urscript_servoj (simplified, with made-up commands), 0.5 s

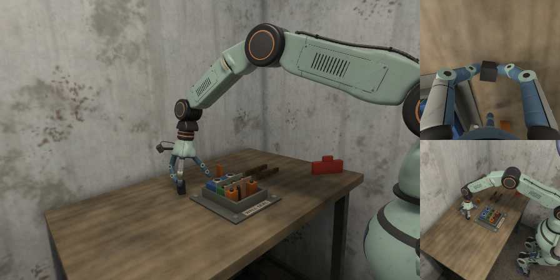R joints -13 54 64 12 51 44, 614 197 48, 3 21 -98, 78 -62 -11, 89, tips 0 -25 146, 17 12 147, -97 56 127. Torso joints 275. Base. Camera -130 624 397, 77 -59 -24, -62 -78 -6
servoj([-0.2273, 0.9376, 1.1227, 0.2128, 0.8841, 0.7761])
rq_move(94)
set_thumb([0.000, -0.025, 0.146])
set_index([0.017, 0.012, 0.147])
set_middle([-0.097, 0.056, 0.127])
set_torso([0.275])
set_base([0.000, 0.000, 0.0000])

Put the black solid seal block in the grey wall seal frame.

servoj([-0.2288, 0.8036, 1.1695, 0.1933, 0.9753, 0.7253])
rq_move(121)
set_thumb([0.000, -0.019, 0.144])
set_index([0.012, 0.005, 0.144])
